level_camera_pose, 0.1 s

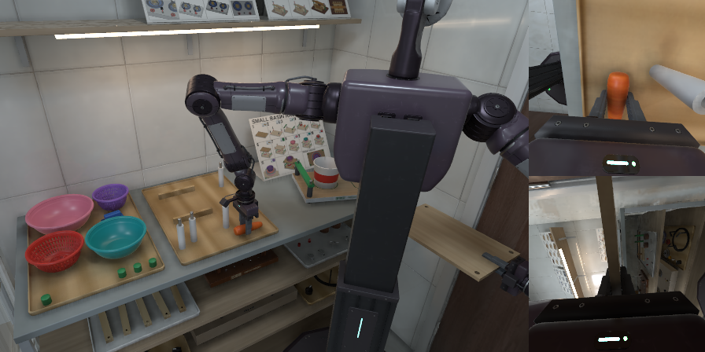R 751 780 896, -51 2 86, 1 100 -2, 12. L -52 800 1065, 0 100 0, -52 0 85, 33. Base. Camera 823, 1 48 88, 100 -2 0
R688695474449502586501600498012 L487700516500600500448500585033 B500500500

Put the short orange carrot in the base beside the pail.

R688694474449500586500600500000 L489694517500600500450500586000
